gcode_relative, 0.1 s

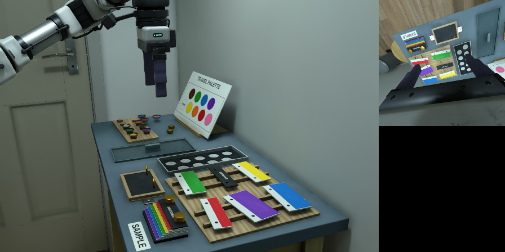R 646 -163 247, 0 0 -100, 0 100 0, 110. Base. Camera 508 -917 407, 26 91 -31, 96 -28 -2

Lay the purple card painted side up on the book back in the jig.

M100 (base) 5.2 -18.3 0.0
